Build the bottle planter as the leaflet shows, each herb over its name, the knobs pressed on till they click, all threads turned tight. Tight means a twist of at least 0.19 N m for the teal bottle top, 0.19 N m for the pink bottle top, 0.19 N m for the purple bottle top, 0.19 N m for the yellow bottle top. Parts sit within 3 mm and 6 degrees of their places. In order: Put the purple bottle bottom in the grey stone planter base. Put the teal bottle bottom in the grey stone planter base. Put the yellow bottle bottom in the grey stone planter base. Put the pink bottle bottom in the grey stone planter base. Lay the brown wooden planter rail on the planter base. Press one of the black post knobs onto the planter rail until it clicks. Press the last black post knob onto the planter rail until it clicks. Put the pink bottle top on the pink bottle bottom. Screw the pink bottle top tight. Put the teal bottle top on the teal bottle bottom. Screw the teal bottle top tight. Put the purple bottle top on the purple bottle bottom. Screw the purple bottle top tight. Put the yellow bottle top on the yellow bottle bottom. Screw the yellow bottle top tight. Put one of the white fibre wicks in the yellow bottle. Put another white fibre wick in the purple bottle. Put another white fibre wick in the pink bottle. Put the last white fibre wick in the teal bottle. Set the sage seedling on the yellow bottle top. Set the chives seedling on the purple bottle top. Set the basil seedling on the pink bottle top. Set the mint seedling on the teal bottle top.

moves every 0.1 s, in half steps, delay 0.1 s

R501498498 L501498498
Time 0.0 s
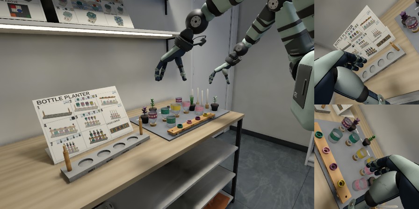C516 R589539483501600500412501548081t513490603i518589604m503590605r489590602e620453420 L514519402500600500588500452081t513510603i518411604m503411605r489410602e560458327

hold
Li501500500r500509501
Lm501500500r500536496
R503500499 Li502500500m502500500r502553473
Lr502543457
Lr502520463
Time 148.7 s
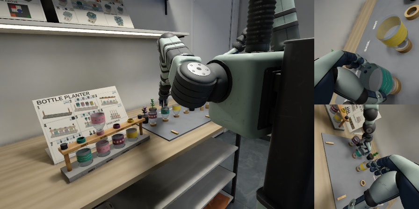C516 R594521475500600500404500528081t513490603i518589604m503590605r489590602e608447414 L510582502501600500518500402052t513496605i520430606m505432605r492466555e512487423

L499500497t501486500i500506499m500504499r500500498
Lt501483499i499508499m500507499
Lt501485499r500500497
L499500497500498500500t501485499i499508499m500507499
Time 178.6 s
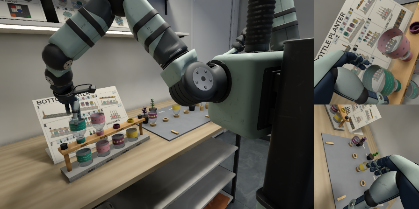C516 R593521475500600500404500528081t513490603i518589604m503590605r489590602e608447414 L422548392499600500540500408071t513503605i520419605m505419605r492466555e481459370

L516450516500504500500
L525464531499504497500
L536472546500506500500
L550482565500508500500
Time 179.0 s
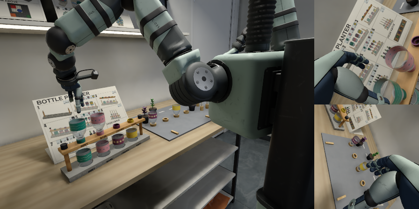C516 R593521475500600500404500528081t513490603i518589604m503590605r489590602e608447414 L426540397500600500537500407075t512504605i520417605m505417605r492466555e486456373

L560492579500510500500
L563504584500510500500
L563514584500510500500
L561520581501510498500
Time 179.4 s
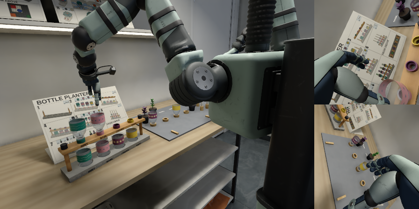C516 R593521475500600500404500528081t513490603i518589604m503590605r489590602e608447414 L439540414500600499531499405075t512504605i520417605m505417605r492466555e496454382

L561524581501510498500
L560526579502510501500
L560528579502510501500
L560532579500510500500
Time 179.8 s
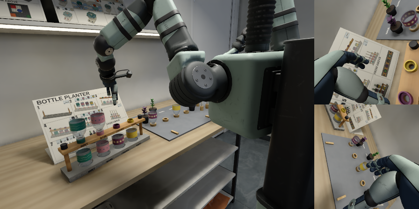C516 R593521475500600500404500528081t513490603i518589604m503590605r489590602e608447414 L452546432500600500523500403075t512504605i520417605m505417605r492466555e504456392

L558534578501510498500
L557534580501510498500
L556534577500510500500
L558536578502510501500
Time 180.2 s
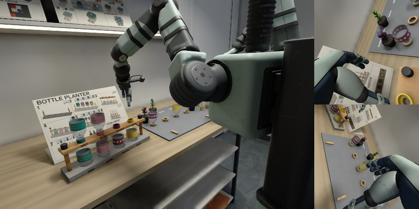C516 R593521475500600500404500528081t513490603i518589604m503590605r489590602e608447414 L464553450501600499516499401075t512504605i520417605m505417605r492466555e510461402

L558538578502510501500e506522526
L556540577500510500500e495520521
L554538573501508498500e494526523
L557540576501510498500e497534529
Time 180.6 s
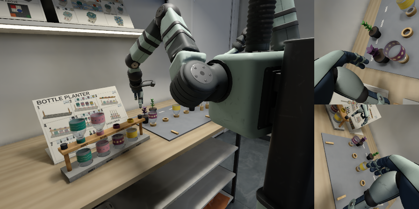C516 R594521475500600500404500528081t513490603i518589604m503590605r489590602e608447414 L477562467500600499508499400075t512504605i520417605m505417605r492466555e513466408

L556538574502510501500e494536530
L547536566502508501500e491534528
L539530553500506500500e495534525
L523516530500504500500
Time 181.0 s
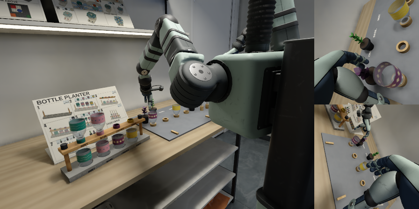C516 R594521475500600500404500528081t513490603i518589604m503590605r489590602e608447414 L488571482501600499502499400075t512504605i520417605m505417605r492466555e512473414

hold
hold
hold
hold
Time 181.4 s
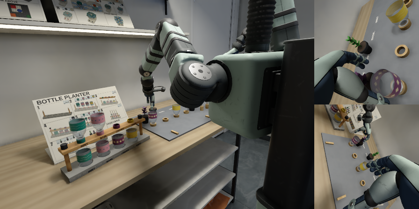C516 R594521475500600500404500528081t513490603i518589604m503590605r489590602e608447414 L490572485501600499501499400075t512504605i520417605m505417605r492466555e512476416

hold
hold
L497500498
hold
hold
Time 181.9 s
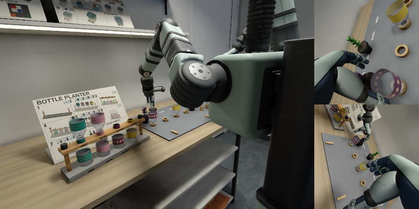C516 R594521475500600500404500528081t513490603i518589604m503590605r489590602e608447414 L489572485501600499501499400075t512504605i520417605m505417605r492466555e512476416

hold
L501510498t500497500i500504500m500503500
L501522498t500496500i500505500m500505500
L501528498t500496500i500505500m500505500
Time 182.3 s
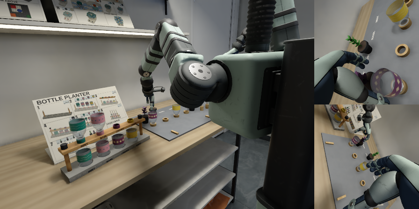C516 R594521475500600500404500528081t513490603i518589604m503590605r489590602e608447414 L489573485501600499501499400073t513504605i520418605m505418605r492466555e511476416

L501530498t500497500i500505500m500505500
L501528498t500497500i500505500m500505500
L501524498t500497500i500505500m500505500
L499514497t500497500i500505500m500505500
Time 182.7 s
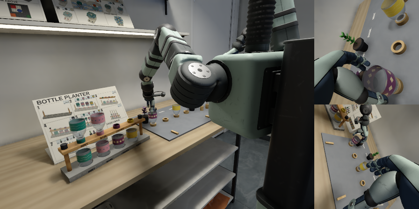C516 R594521475500600500404500528081t513490603i518589604m503590605r489590602e608447414 L490580485501600499501499400060t513498605i520426605m505425605r492466555e510481419

L499510497t500497500i500505500m500505500
L499504497502502501500t500497500i500505500m500505500
Lt500497500i500505500m500505500
L499498497500500500500t500502500i500501500m500505500
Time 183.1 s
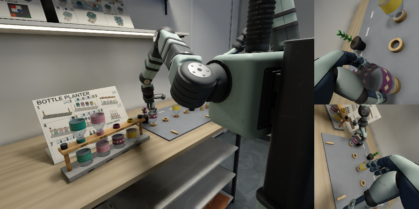C516 R594521475500600500404500528081t513490603i518589604m503590605r489590602e608447414 L490582485500600499500499400052t513496605i520431605m505431605r492466555e510482420

Lt500498500i500501500m500501500
L501498498500498500500t500491500i499503500m500502499r500500499
Lt501484499i499506499m500504498r500500497
Li499507499m500506498
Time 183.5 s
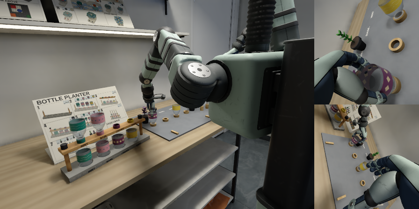C516 R594521475500600500404500528081t513490603i518589604m503590605r489590602e608447414 L489582485500600499500499400051t513496605i520432605m505432605r492466555e510482420

Lt501485499i499509499m500508499
Lr500500498
Lr500500498
Lr500502500
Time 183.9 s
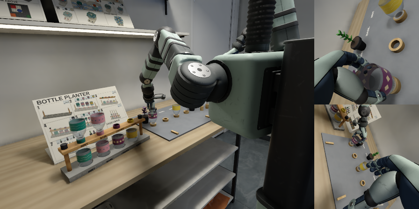C516 R594521475500600500404500528081t513490603i518589604m503590605r489590602e608447414 L490582485500600499501499400049t513494605i520433605m505433605r492466552e510482420

hold
Lt500485499
Lr500502501
hold
hold
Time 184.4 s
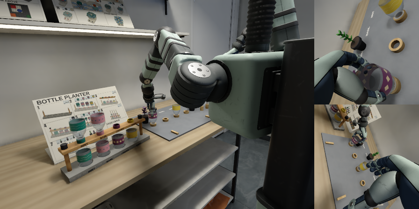C516 R594521475500600500404500528081t513490603i518589604m503590605r489590602e608447414 L490582485500600499501499400049t513494605i520433605m505433605r492469553e510482420

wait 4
L499470497501496498500
L499442497501490498500
L501438496499478497500e510458475
L502446497498468496500e510462475
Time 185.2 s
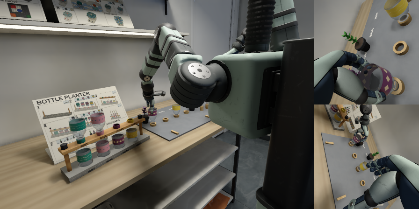C516 R593521475500600500404500528081t513490603i518589604m503590605r489590602e608447414 L489576485501600500504500400049t512494605i520433605m505433605r492470553e511478417

L499448497498462496500e505464475
L498450499499462497500e510470475
L498452496499464497500e518474481
L499452494498464496500e523478484
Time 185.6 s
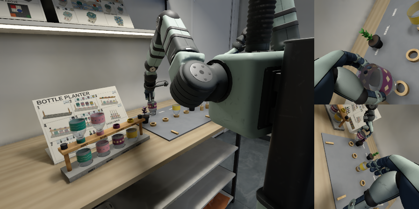C516 R594521475500600500404500528081t513490603i518589604m503590605r489590602e608447414 L489565485504600499530498405049t512494605i520433605m505433605r492470553e513469411

L499450494499462497500e511478481
L497450493499462497500e506480480
L494450491501464496500
L495452489501464496500
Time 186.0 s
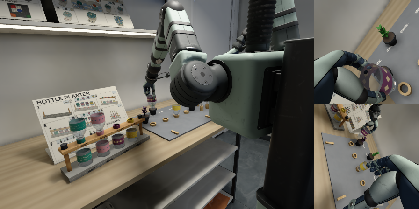C516 R594521475500600500404500528081t513490603i518589604m503590605r489590602e608447414 L489555484506600500555496417049t512494605i520433605m505433605r492470553e516464407

L493454485501464496500
L492454483502462497500
L490458476501464498500
L486460471499462497500e500488483
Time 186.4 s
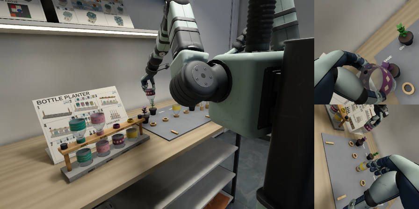C516 R594521475500600500404500528081t513490603i518589604m503590605r489590602e608447414 L487545482509600503576495435049t512494605i520433605m505433605r492470553e520460403

L483466464501462496500e492488483
L480474462502464497500
L479482459502464497500
L479488456502464497500
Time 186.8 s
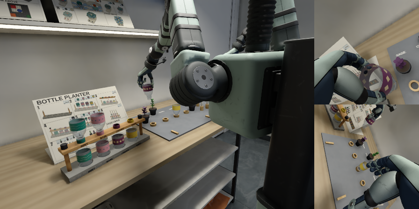C516 R594521475500600500404500528081t513490603i518589604m503590605r489590602e608447414 L484537475510599507591494459049t512494605i520433605m505433605r492470553e521457398

L480492455502464497500
L478496454503462499500
L478500454503462499500
L477502455504464498500
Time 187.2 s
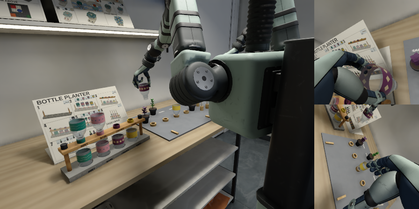C516 R594521475500600500404500528081t513490603i518589604m503590605r489590602e608447414 L479536466509599512599492485049t512494605i520433605m505433605r492470553e521455395

L477506455502464497500
L478508454501462498500
L478508454503462499500
L479508456504464498500
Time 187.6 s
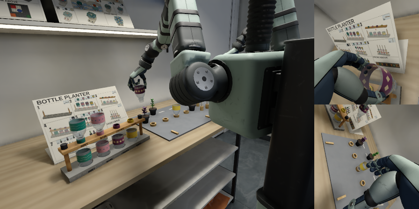C516 R594521475500600500404500528081t513490603i518589604m503590605r489590602e608447414 L474537457507598516599491513049t512494605i520433605m505433605r492470553e520454394

L479510456504464498500
L478510454503462499500
L478510454502462501500
L480512455504464501500
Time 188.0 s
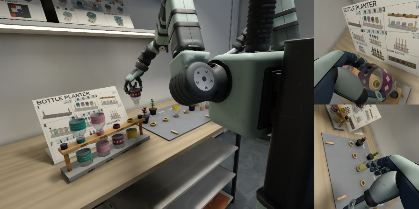C516 R594521475500600500404500528081t513490603i518589604m503590605r489590602e608447414 L469539447502598521590489543049t512494605i520433605m505433605r492470553e517454392

L481512458504464501500
L479512456504462501500
L481514458503464499500
L482514456502462501500
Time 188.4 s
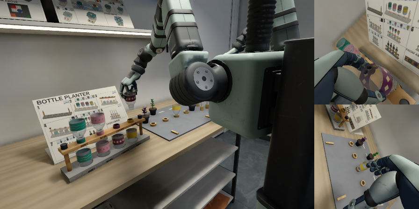C516 R594521475500600500404500528081t513490603i518589604m503590605r489590602e608447414 L465542439496597523577488563049t512494605i520433605m505433605r492470553e514454392

L482514456503462502500
L479514456503464502500
L481514458503464502500
L481514458503462502500
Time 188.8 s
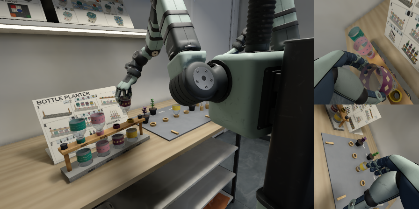C516 R594521475500600500404500528081t513490603i518589604m503590605r489590602e608447414 L460545430488597523557487581049t512494605i520433605m505433605r492470553e509455392

L482514459503464502500
L481514460503466502500
L485512465502470501500
L489508473502476501500
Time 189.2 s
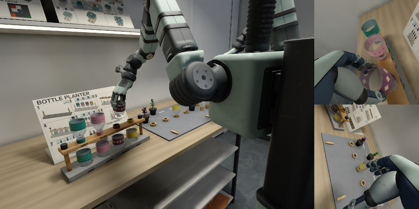C516 R593521475500600500404500528081t513490603i518589604m503590605r489590602e608447414 L455548421480596522533486593049t512494605i520433605m505433605r492470553e503456391

L496504485
hold
L501498498500500500500
hold
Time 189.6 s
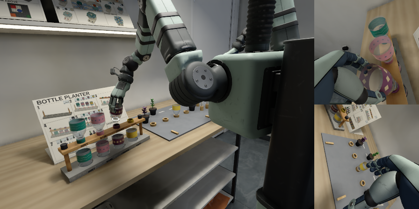C516 R593521475500600500404500528081t513490603i518589604m503590605r489590602e608447414 L454549418478595520523485596049t512494605i520433605m505433605r492470553e500457390

L501500498
L501504498
L501508496
L501510496502500501500
L501510496
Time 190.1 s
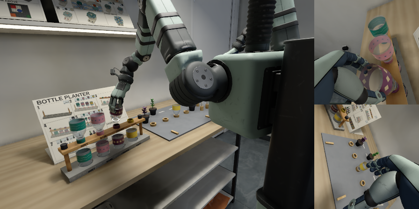C516 R593521475500600500404500528081t513490603i518589604m503590605r489590602e608447414 L453550418478595520523485596049t512494605i520433605m505433605r492470553e500457391

L502506497
L502502497
L503500495
L505500493
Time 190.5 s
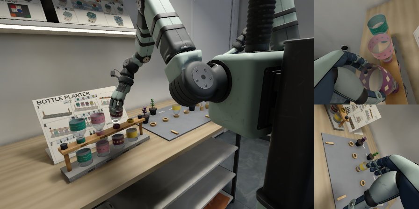C516 R593521475500600500404500528081t513490603i518589604m503590605r489590602e608447414 L454552417477595521523485596049t512494605i520433605m505433605r492470553e499457391

L506498495
L502498497498500496500
L496498502494500491500
L491498506491500489500
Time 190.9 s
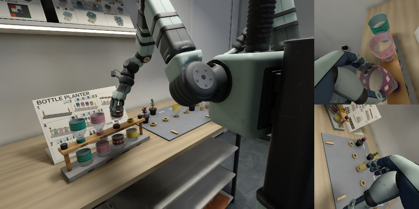C516 R593521475500600500404500528081t513490603i518589604m503590605r489590602e608447414 L454552417478596520523485596049t512494605i520433605m505433605r492470553e499457390

L490498508489500488500
L490498508489500488500
L492498509489500488500
L491498506489500488500
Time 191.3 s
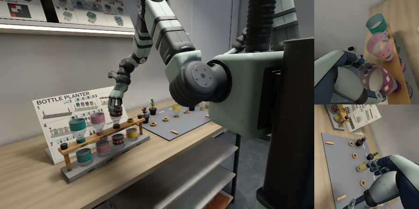C516 R593521475500600500404500528081t513490603i518589604m503590605r489590602e608447414 L452552419488599511521491597049t512494605i520433605m505433605r492470553e499462397

L491500506489500488500
L491500506490500490500
L491502506491500492500
L493502507493500493500
